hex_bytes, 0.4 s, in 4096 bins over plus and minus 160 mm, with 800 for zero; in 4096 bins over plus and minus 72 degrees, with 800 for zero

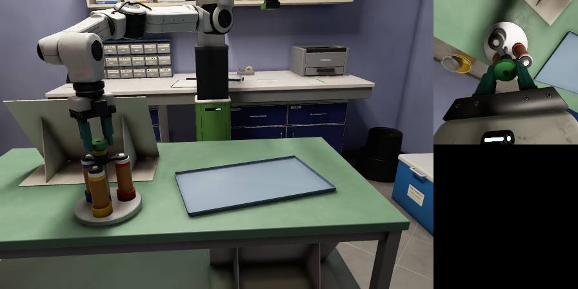R -303 277 742, 0 100 0, 69 0 72, 44. Base. Camera 470, -1 36 93, 100 2 0

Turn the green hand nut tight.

800800800800800800600800800800
